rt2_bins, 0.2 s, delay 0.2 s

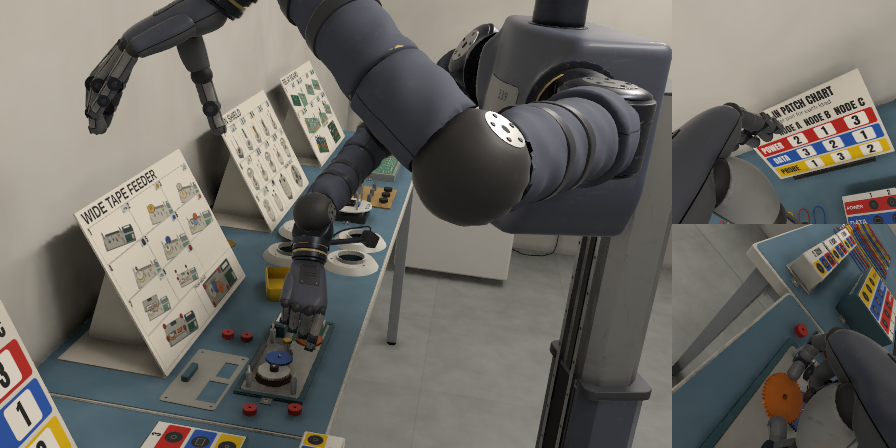R 356 -95 48, 9 -1 -100, 5 100 -1, 23, tips 17 21 107, 17 73 107, 6 45 62, -10 42 56, -22 42 51. L 561 254 502, 0 0 -100, -100 0 0, 96, tips 15 12 123, 21 -106 124, 4 -106 125, -13 -107 122, -28 -104 102. Base. Camera 475 1068 699, -12 -93 -35, -99 10 7

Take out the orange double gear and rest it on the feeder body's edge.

0 123 109 127 127 128 105 234 128 128 128 128 128 128 128 128 128 128 128 128 128 128 128 128 128 128 128 128 128 0 128 128 128 128 128 128 128 128 128 128 128 128 128 128 128 128 128 128
